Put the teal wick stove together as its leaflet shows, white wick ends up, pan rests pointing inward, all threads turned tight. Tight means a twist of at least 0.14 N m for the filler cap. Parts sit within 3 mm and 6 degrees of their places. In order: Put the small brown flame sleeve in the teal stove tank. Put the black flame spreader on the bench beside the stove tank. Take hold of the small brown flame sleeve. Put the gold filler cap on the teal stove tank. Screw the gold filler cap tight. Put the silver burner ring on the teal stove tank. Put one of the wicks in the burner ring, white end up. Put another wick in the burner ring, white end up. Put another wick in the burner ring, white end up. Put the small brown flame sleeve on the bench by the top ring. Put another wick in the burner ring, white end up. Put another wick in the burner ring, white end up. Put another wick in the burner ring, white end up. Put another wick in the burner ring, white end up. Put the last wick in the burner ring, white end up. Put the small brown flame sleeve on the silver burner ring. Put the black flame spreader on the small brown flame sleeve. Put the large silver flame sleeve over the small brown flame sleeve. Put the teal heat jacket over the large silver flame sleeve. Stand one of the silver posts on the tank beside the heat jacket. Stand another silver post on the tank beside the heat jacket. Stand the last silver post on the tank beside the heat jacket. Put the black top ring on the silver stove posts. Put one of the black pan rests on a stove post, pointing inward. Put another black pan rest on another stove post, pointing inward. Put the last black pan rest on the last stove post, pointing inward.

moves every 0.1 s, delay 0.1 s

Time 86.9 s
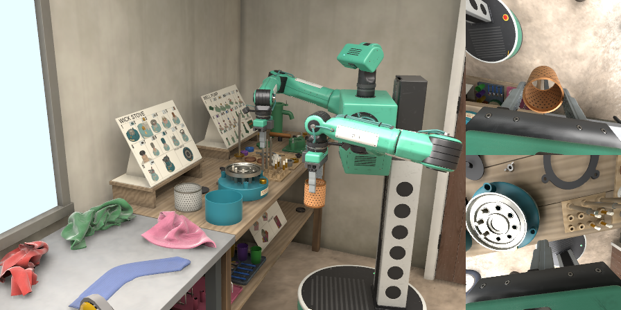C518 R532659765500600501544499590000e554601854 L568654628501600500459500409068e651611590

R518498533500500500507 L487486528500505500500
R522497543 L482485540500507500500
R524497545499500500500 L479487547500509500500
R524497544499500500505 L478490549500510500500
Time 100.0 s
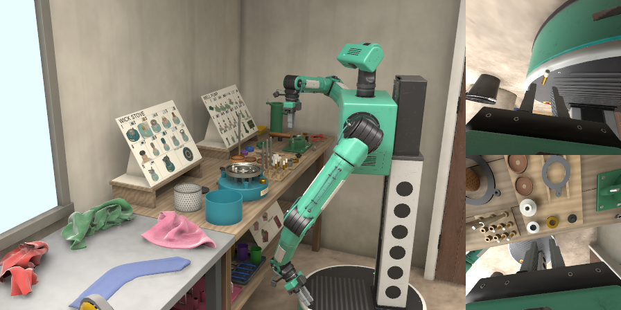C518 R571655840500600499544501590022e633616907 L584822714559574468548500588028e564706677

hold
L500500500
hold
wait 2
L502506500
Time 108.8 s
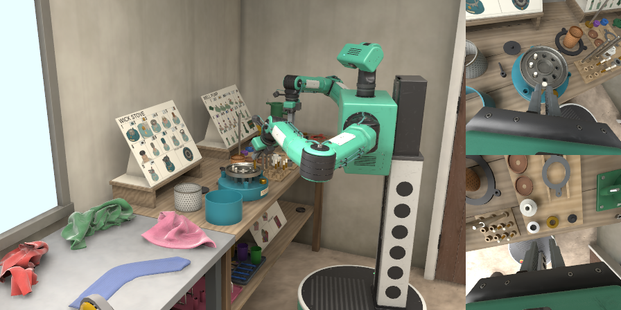C518 R571655839500600499544501590022e633616907 L521658725466572560584495554009e563623602

L498513513503503505500
L500509504
hold
L501499500
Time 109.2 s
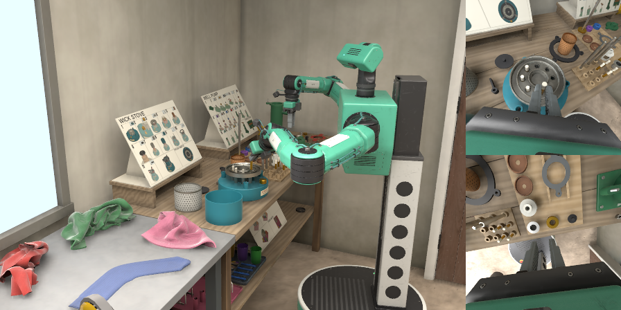C518 R571655839500600499544501590022e633616907 L519662733463566566587500549009e558627606

hold
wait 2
L499503499499500500500
L498507499497500499500
L499508500
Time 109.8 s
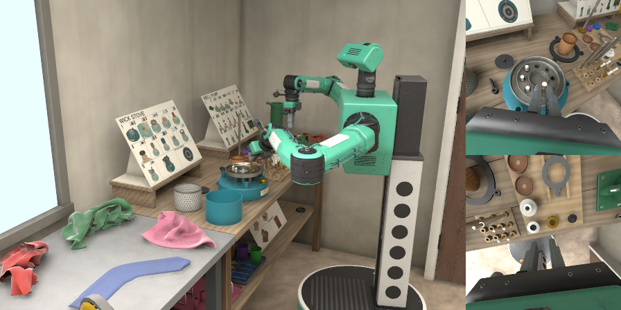C518 R571655839500600499544501590022e633616907 L519663733463566565587500549009e558627606

L500507500
L501507499
L501507499
L501507500
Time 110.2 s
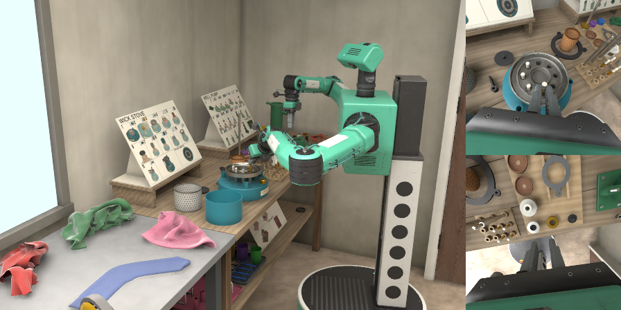C518 R571655839500600499544501590022e633616907 L519666733464568564587500549009e557629607

L501507500
L501507500
L501507499
L501506499
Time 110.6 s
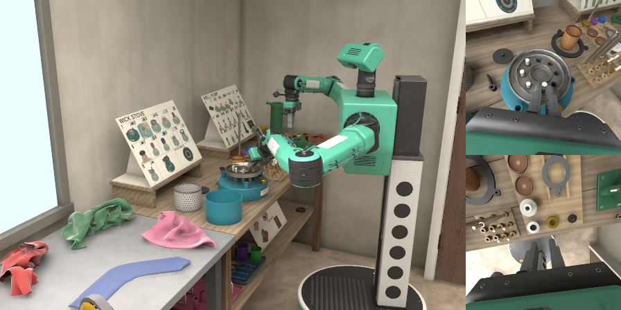C518 R571655839500600499544501590022e633616907 L519670733464568564587500549009e557630607

L501506500
L501508500
L501508499
L501504499
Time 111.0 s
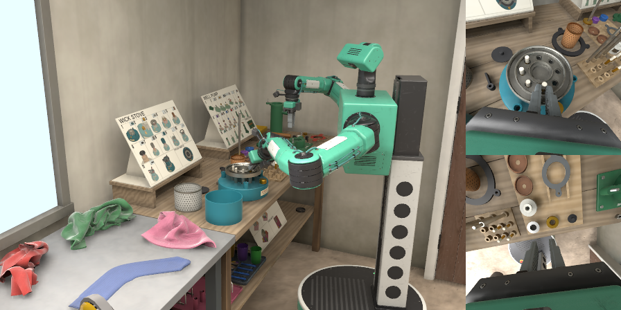C518 R571655839500600499544501590022e633616907 L519673733464568564587500549009e557632607

hold
hold
R495497494 L501500499500500500508
R488498488 L500498498500500499500
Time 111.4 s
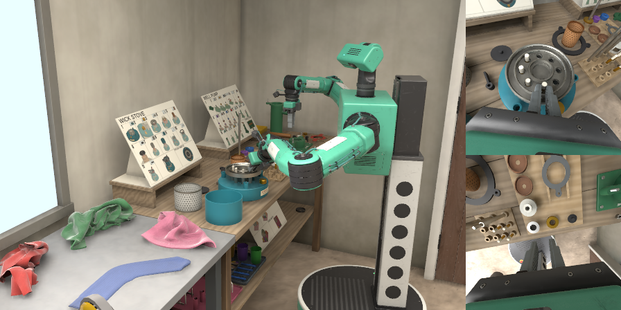C518 R571655839500600499544501590022e633616907 L519674733464568564587500549009e557632607

R481506480501500500500 L497489496499498497500
R478516473 L490479492498495494500
R478524467 L478477485496490488500
R482528464500500501500e453498487 L467477477494486482500
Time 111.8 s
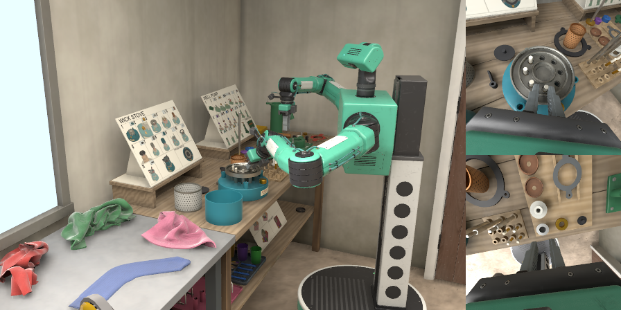C518 R564658831500600500544500590022e619614905 L516670731465570562585497552017e557629607

R487530462e455498485 L461479472493482480500
R493530461e456504483 L460483471491480480500e485480513
R499530460e456510481 L459485470490478480500
R503530461e458510479 L458487469489477481500
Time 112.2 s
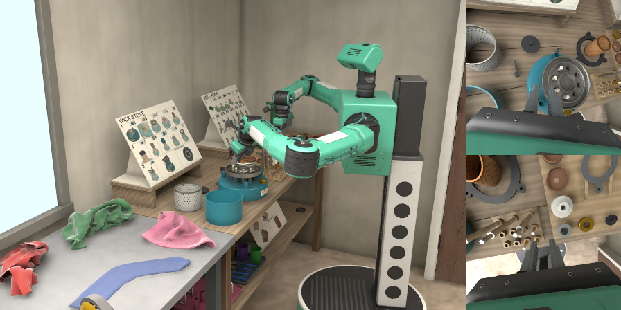C518 R557671815500600501544499590022e598614898 L500661720474585546566481573017e553621610

R507526465e464510480 L457491469489476483500
R508520472e472509483 L457493469488475484500
R506511484 L457494468486474486500
L457496469485474488500
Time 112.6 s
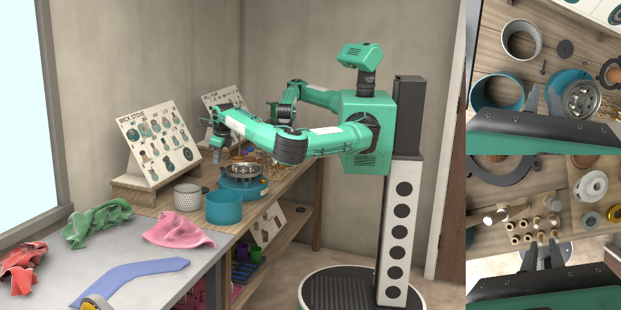C518 R559683800500600501544500590022e582618889 L481657706487596525529480593017e545614619

L461499472486477490500
L469500477488481493500
L483501486492488497500
L494500494
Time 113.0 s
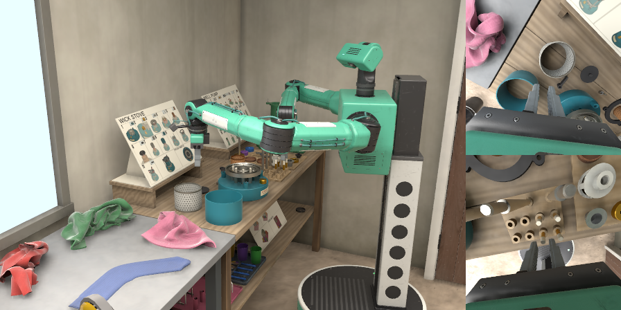C518 R560684799500600500544500590022e581618888 L465656694499600504494496600017e536610632

L500500498
hold
hold
hold
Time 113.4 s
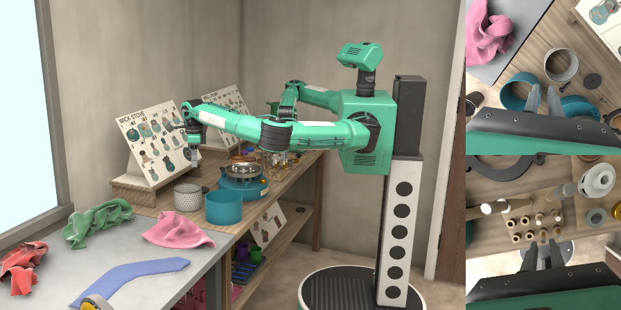C518 R560683799500600500544500590022e581618888 L463656693500600501490499600017e535610633

R500500500 L501500501
R500500501 L501500502
hold
hold
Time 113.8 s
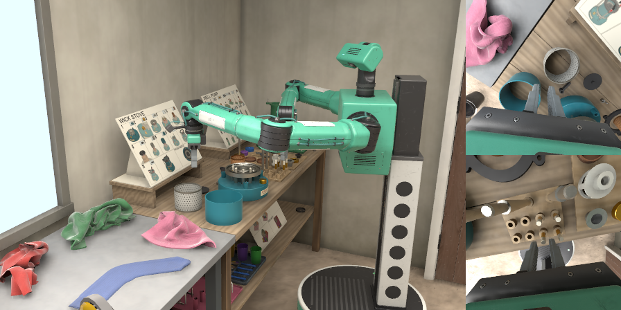C518 R560684799500600500544500590022e581618889 L463657693499600501490499600017e535610633

hold
R501509500
R502516500
R501512500
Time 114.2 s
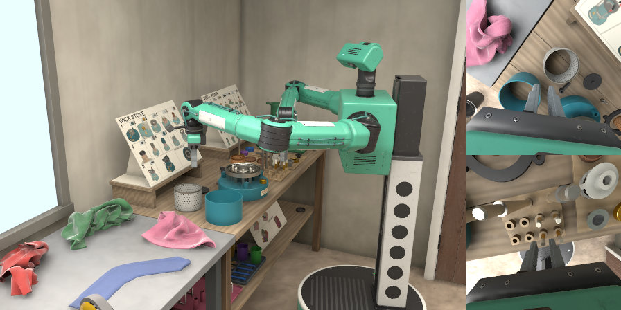C518 R560686799500600500544500590022e581619889 L463657693499600501490499600017e535610633

R500504500
hold
hold
R501499500500500500478
hold
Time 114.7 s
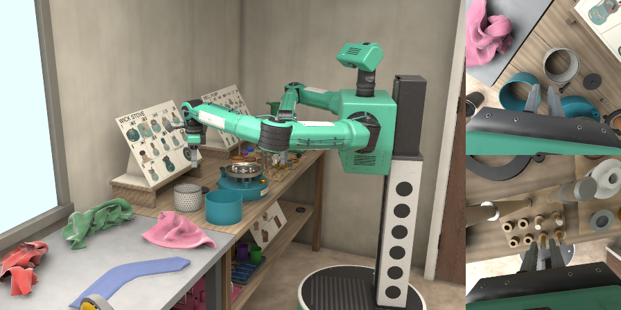C518 R560689799500600500544500590022e581621888 L463657693499600501490499600017e535610633

hold
hold
hold
hold
R501485500
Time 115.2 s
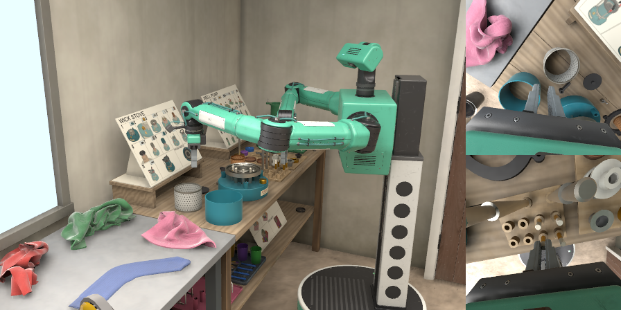C518 R560688799500600500544500590009e581621888 L463657693499600501490499600017e535610633

R499472498
R492467492
R484469485e483482485
R474470477e475480477
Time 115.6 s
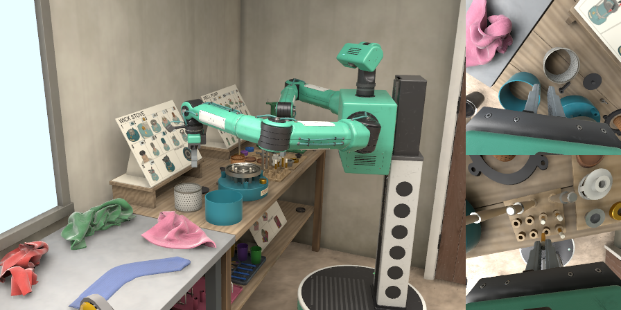C518 R557677797500600500544500590009e580617887 L463657693499600501490499600017e535610633

R467471472
R465475470
R464478469
R463480468
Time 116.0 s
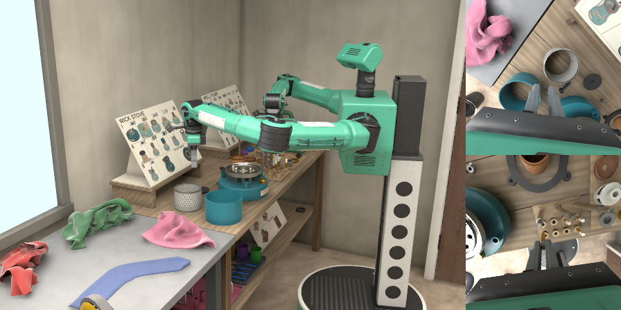C518 R542666785500600500544499590009e568609876 L463657693499600501490499600017e535610633

R463483468
R462486468 L501499500
R461489467
R461493467
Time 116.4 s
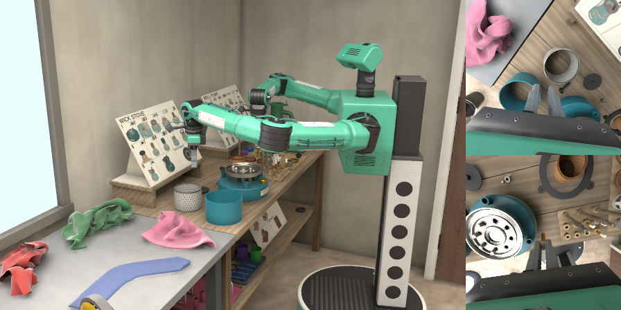C518 R525659770501600501544499590009e557605860 L463657693499600501490499600017e535610633

R461497467
R462501469
R466505472
R477510480
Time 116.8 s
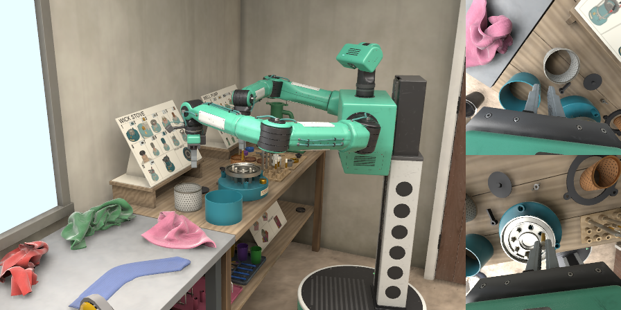C518 R508658755501600501544499590009e548605842 L463657693499600501490499600017e535610633

R487512489
R494508497
hold
hold
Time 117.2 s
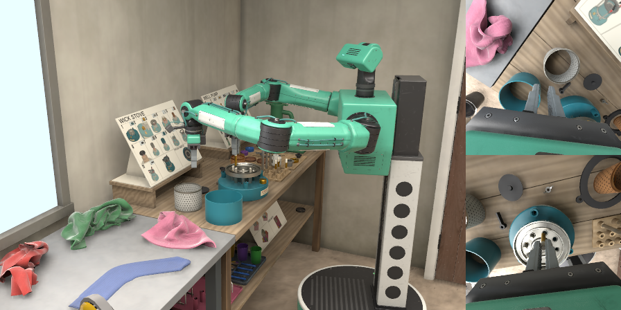C518 R503662751500600500544500590009e545608834 L463657693499600501490499600017e535610633

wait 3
R502499501
R502499502
hold
R502499501
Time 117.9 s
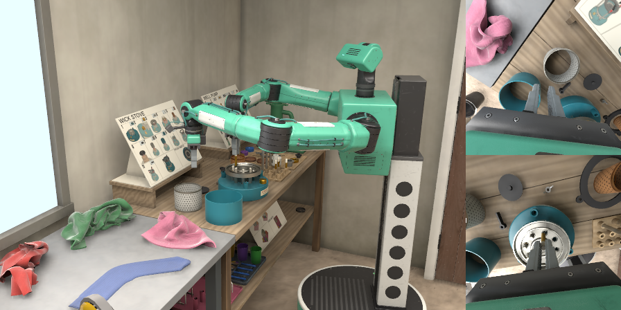C518 R503662751500600500544500590009e545608834 L463657693499600501490499600017e535610633

hold
hold
R502500501
R503502502
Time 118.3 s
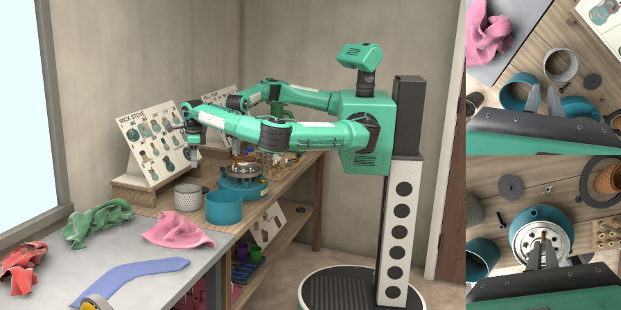C518 R503662751500600500544500590009e545608834 L463657693499600501490499600017e535610633

R503504502
R502505501
R501507501
R501508501e499502498
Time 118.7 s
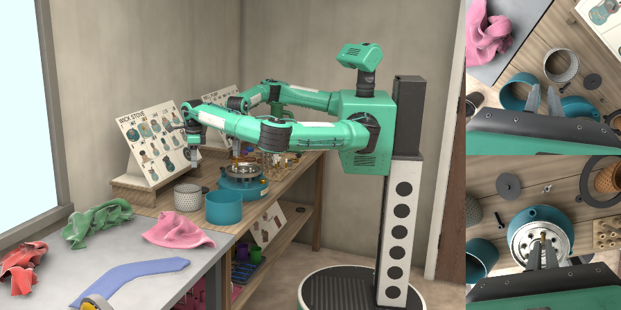C518 R504664751500600500544500590009e545609835 L463657693499600501490499600017e535610633

R501511501
R502514500
R502517501
R501516501
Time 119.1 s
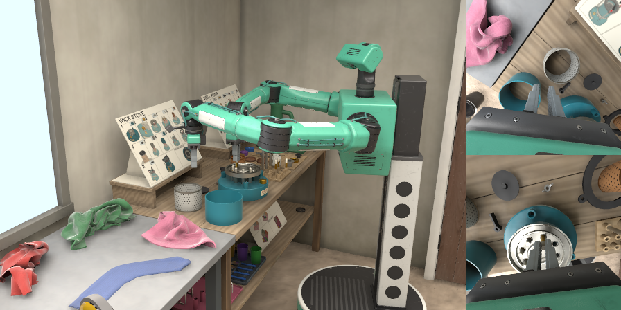C518 R504670751500600500544500590009e545611835 L463657693499600501490499600017e535610633

R501513501
R502509501
R502504501
hold
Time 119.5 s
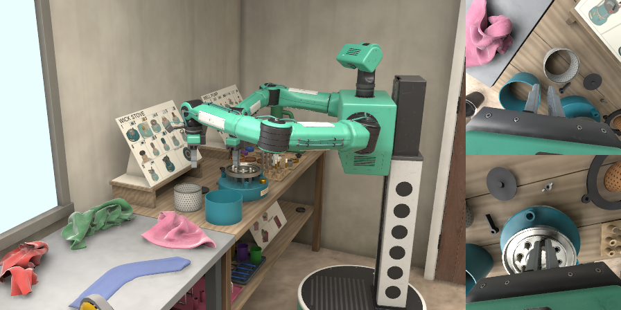C518 R504676751500600500544500590009e544614835 L463657693499600501490499600017e535610633

hold
R501499501500500500510
R501499501500500500509
hold
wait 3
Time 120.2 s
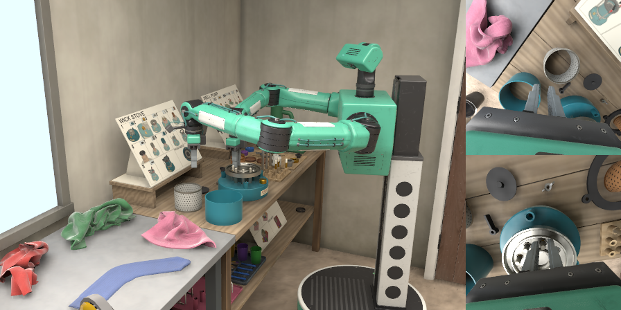C518 R504676751500600500544500590018e544614835 L463657693499600501490499600017e535610633

R502498501
R503488501
R507479503
R518480510
R531486517
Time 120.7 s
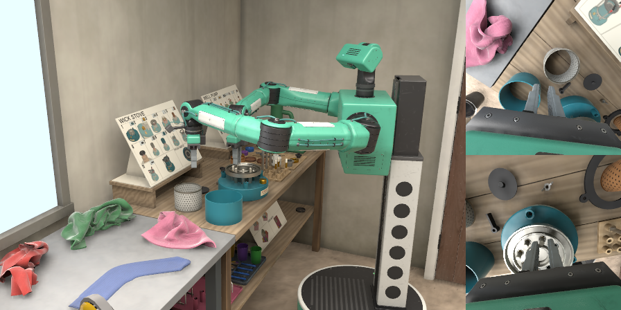C518 R505671752500600500544500590018e545612836 L463657693499600501490499600017e535610633

R540494524
R545499530
R545504534
R543507537500500499503
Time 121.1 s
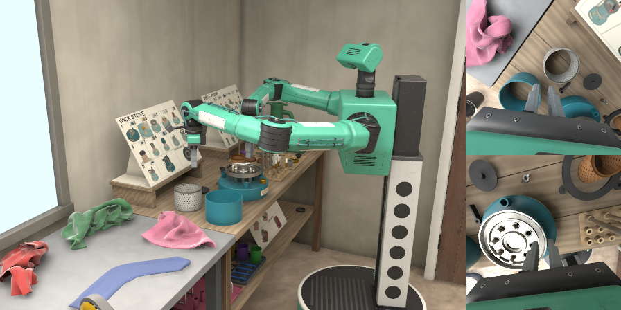C518 R520668761499600500544500590018e550609850 L463657693499600501490499600017e535610633

R540510540
R537511543
R534513545
R531514547e537507542
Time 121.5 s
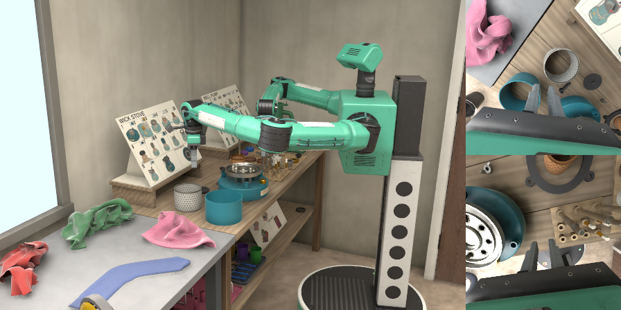C518 R537672778499600500544500590021e561611868 L463657693499600501490499600017e535610633

R526515546
R522516544
R515517532
R509516520
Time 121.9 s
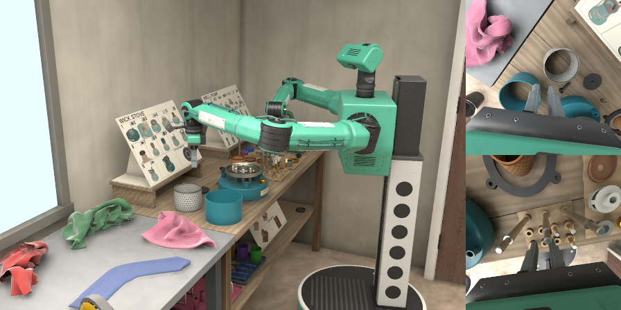C518 R549679798499600500544501590021e578615886 L463657693499600501490499600017e535610633

R504509508
R502502502
hold
hold
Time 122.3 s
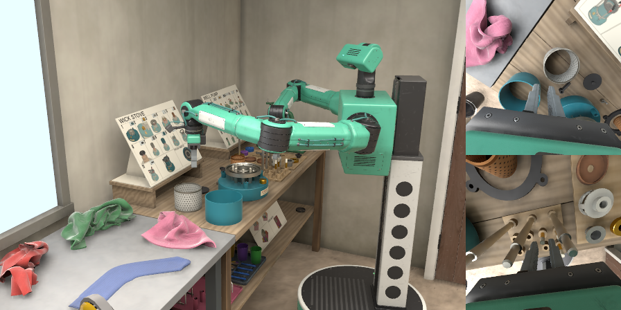C518 R551684804500600500544500590021e583618890 L463657693499600501490499600017e535610633

hold
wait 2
R500499499
hold
hold
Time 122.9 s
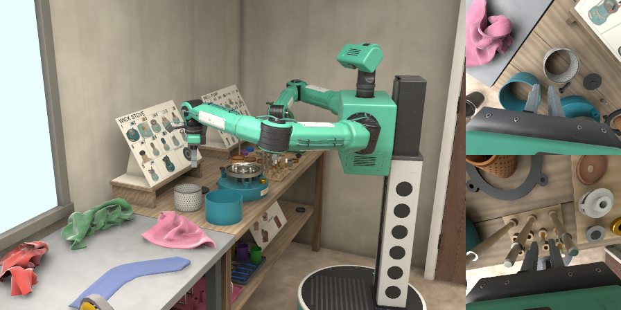C518 R551684803500600500544500590021e583618890 L463657693499600501490499600017e535610633

R501500500
hold
R501504500
R501512499
R501514499
R501507500
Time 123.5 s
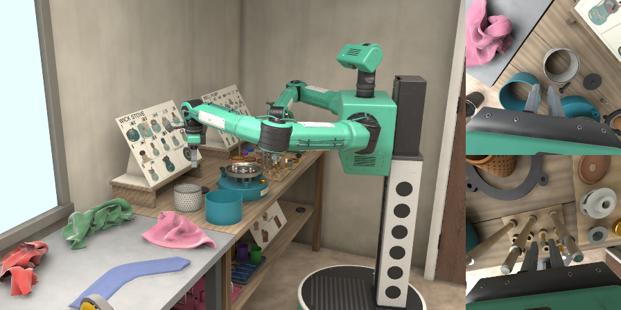C518 R551686803500600500544500590021e582620889 L463657693499600501490499600017e535610633

hold
hold
R501499500500500500479
hold
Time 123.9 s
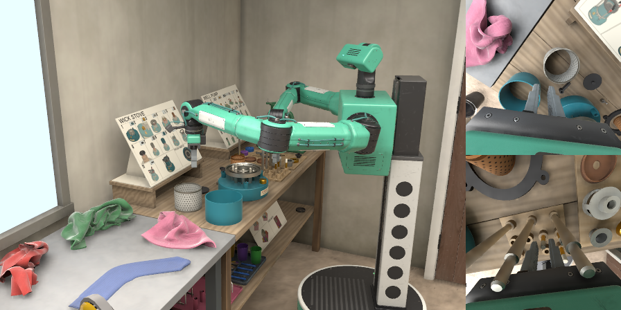C518 R551688803500600500544500590021e582621889 L463657693499600501490499600017e535610633

hold
hold
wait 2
R501485499
R500470497e498482497
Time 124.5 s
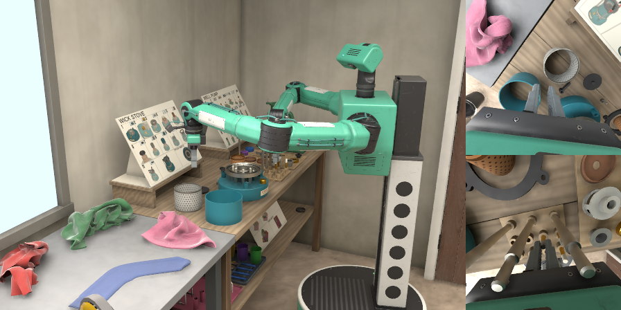C518 R551688803500600500544500590009e582621889 L463657693499600501490499600017e535610633

R495463488
R490463477
R485465467
R481467460
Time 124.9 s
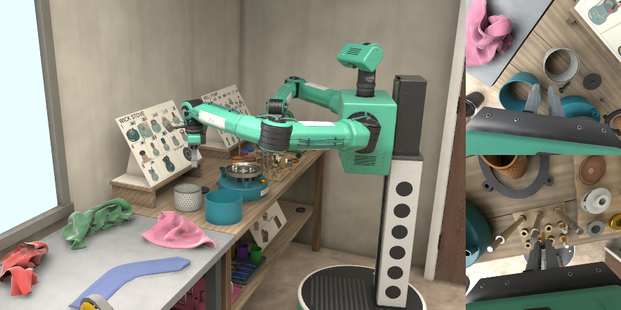C518 R548674798500600500544500590009e578613885 L463657693499600501490499600017e535610633

R480471456
R479475455e467483458
R478479453e469484456
R478483452
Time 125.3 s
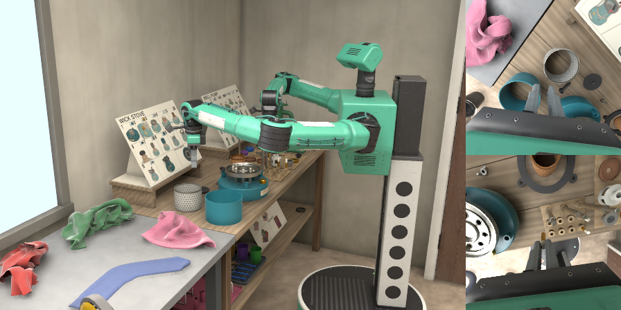C518 R539661779500600501544499590009e563604869 L463657693499600501490499600017e535610633

R478490451
R477496451
R477503452
R479510456499500501500
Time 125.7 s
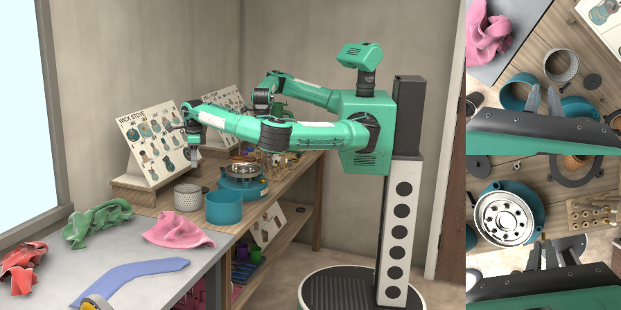C518 R529657758501600501544499590009e551601847 L463657693499600501490499600017e535610633

R486515469
R492517483
R497511494
hold
